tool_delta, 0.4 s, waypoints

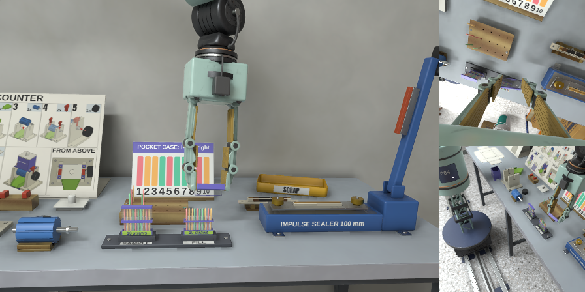R -15 214 751, -3 98 -18, 96 8 27, 58. Camera 332, 1 19 98, 100 -3 0

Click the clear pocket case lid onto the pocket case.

R481481504502446514489
